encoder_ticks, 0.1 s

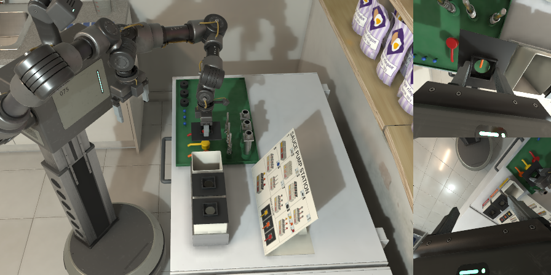R joints 137 -4 -88 112 -67 42 -145, 313 49 542, 0 0 -100, 0 100 0, 110. L joints 74 64 -96 126 -77 -17 8, 362 387 186, 1 0 -100, 62 -79 1, 53. Torso joints 936. Base. Camera 1050 -587 1434, -39 55 -74, 82 58 0
3603,2005,1050,3321,1283,2523,402,110,2894,2779,957,3481,1170,1850,2143,53,936,0,0,2048

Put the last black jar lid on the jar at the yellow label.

3600,2005,1050,3323,1284,2520,404,110,2986,2667,869,3449,1193,1882,2226,47,938,0,0,2048
